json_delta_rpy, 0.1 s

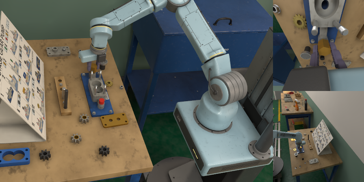R 492 -309 67, 0 0 -100, 98 21 0, 28. Camera 821 788 1071, -32 -65 -69, -94 28 17

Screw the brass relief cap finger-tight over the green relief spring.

{"arm": {"position": {"x": -0.3, "y": 2.2, "z": 0.0}, "rotation": {"roll": 0.0, "pitch": 0.0, "yaw": -10.3}, "grip": 0.00}}
